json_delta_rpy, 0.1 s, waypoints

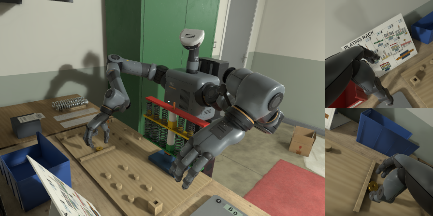R 588 -16 957, 0 17 -99, 100 0 0, 50, tips 17 13 124, 27 80 125, 6 80 125, -13 40 66. L 560 532 1174, 0 -26 -97, -100 1 0, 96, tips 17 13 122, 29 -106 123, 6 -107 125, -18 -107 121. Camera 898 808 1486, -59 -72 -38, -79 61 6

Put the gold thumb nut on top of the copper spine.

{"right": {"position": {"x": -0.4, "y": 1.6, "z": -16.2}, "rotation": {"roll": -0.4, "pitch": 0.1, "yaw": -0.2}, "grip": 0.43, "thumb": {"thumb_x": 0.0, "thumb_y": 4.2, "thumb_z": 0.0}, "index": {"index_x": 0.1, "index_y": -4.2, "index_z": 0.0}, "middle": {"middle_x": 0.0, "middle_y": -4.9, "middle_z": -0.8}, "ring": {"ring_x": -0.2, "ring_y": -0.2, "ring_z": -0.7}}, "left": {"position": {"x": -0.2, "y": 0.0, "z": -0.1}, "rotation": {"roll": 0.5, "pitch": -0.2, "yaw": 0.3}}}
